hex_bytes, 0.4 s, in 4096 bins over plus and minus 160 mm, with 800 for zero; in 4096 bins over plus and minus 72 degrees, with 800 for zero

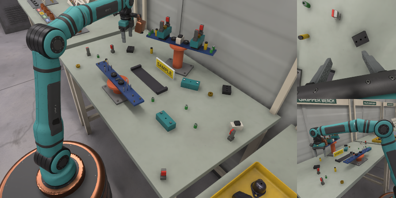R -133 660 1292, 0 100 -1, 38 1 92, 78. Base. Camera 787, 0 67 74, 100 0 0

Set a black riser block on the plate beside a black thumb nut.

83F9BDAE18018027144A9800800800
